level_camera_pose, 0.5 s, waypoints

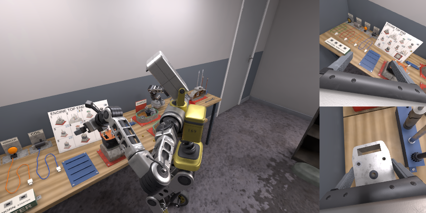R 16 816 1631, 35 86 36, 71 0 -70, 98. L -321 471 662, -72 58 39, 48 0 88, 110. Base. Camera 893, 2 47 88, 100 -4 0
R504704658535586536571500430098 L420618416428558539548500588110 B500500500

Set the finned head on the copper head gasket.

R496667636510586550598500480088 L420618415428558539548500588110
